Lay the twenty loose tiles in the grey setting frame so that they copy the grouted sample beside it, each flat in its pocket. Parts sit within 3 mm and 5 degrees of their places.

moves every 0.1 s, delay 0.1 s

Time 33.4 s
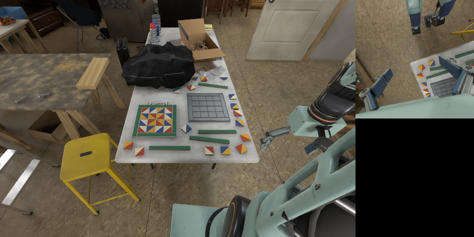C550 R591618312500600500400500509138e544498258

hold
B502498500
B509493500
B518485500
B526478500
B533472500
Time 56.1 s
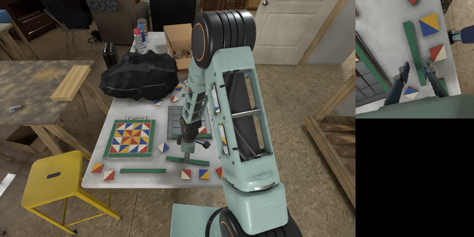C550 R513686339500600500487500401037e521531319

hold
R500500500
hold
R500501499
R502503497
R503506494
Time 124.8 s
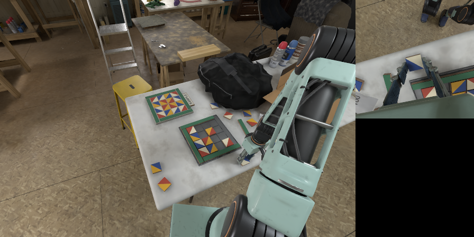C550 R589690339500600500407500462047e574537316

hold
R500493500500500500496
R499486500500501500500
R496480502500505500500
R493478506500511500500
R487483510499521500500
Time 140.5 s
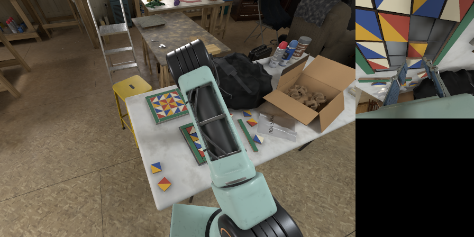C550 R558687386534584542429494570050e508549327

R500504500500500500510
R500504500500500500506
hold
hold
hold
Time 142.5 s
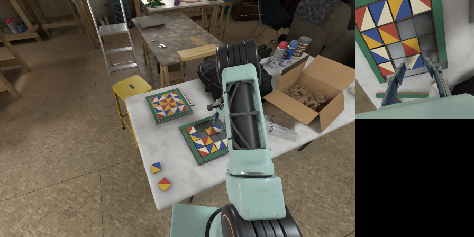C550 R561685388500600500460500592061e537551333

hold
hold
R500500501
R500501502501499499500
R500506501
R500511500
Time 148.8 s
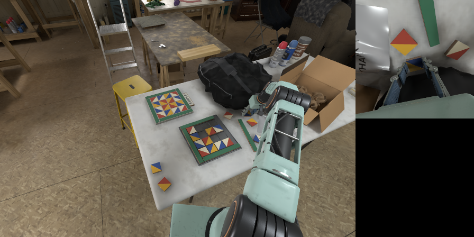C550 R616691420499595530400500496047e582582329

R500492499
R499484496
R494477490500498500500
R485476482500496500500
R472480473500494500500
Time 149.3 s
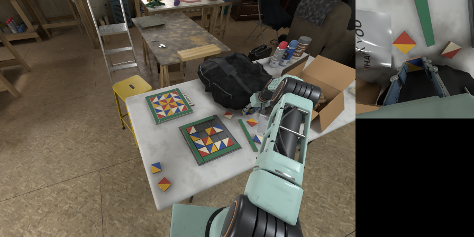C550 R614684417499595531400501494047e582574328

R461486466499492501500
R455494462498490501500
R452499459499490501500
R451501456499490501500
R452501455499489501500
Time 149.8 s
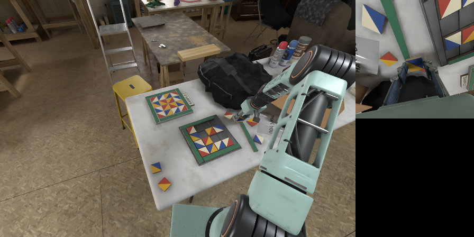C550 R592679397494595531402501478047e580549320

R453505457499489501500
R455509459499490501500
R464511468499492501500
R475510478499495501500
R487508489499497501500
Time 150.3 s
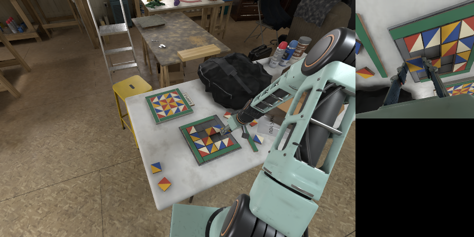C550 R570682376489595529408501462047e579538315

R495504496
hold
hold
R502501500
R502503500
R502505500501501500500
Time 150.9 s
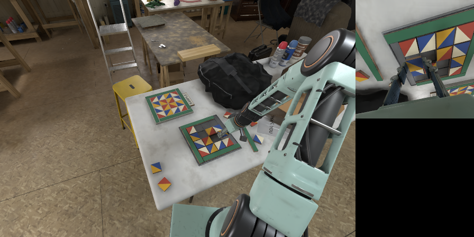C550 R568684374488595528408500460047e579539315

R501507500
R500508499500500500500
R500507500
R501505500
R500503500500500500510
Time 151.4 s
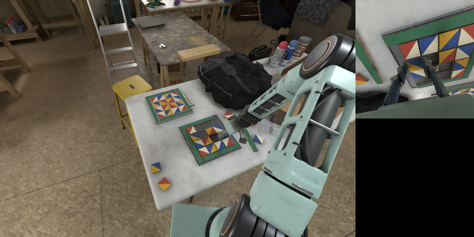C550 R568688374488595528408500461047e580542316

R500501500500500500506
hold
hold
hold
hold
R500495499
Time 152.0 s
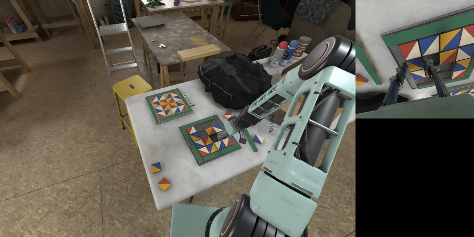C550 R568688374488595528408500461053e580543316

R501489499500500500508
R505485505501497501500
R508484515502494502500
R513490530503489504500
R518495544504483505500
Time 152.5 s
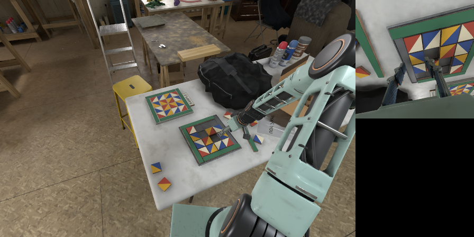C550 R571682378484594529411499455061e583540313

R523499551506481506500e534543500
R524501553508481507500
R523505551509482507500
R523509548509483506500
R517512538508487504500
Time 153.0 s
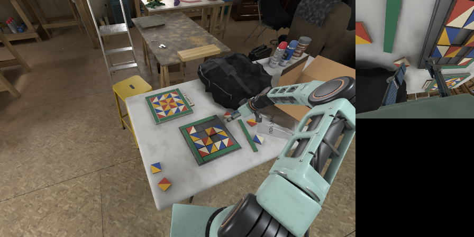C550 R583683406463588530432497427061e598565314

R510513527506491502500
R504510516504495501500
R501505506
R500501501
R500500500501501500500
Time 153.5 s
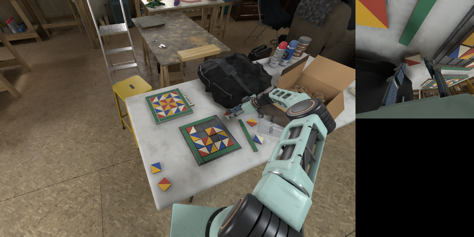C550 R587687415456584531442500419061e597587319

hold
hold
R502503500
R504508500
R503508500
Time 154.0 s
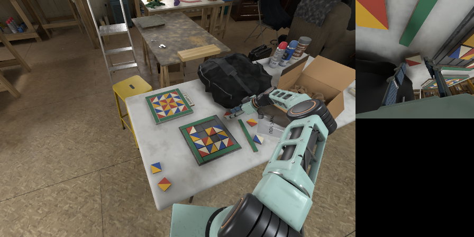C550 R587688415456584532441500419061e597587319

R501506500
hold
hold
R500500500500500500481
hold
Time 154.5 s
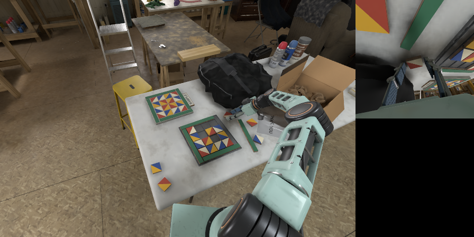C550 R588690415456584532441500419061e597589319

hold
hold
hold
hold
R500500500500500500494
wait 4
R501493499
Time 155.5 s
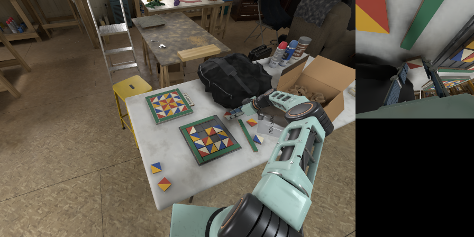C550 R588690415456584532441500419047e597589319

R502486497500501500500
R498480493500504500500
R488480488499508500500
R474484484499514499500
R461491480499518499500
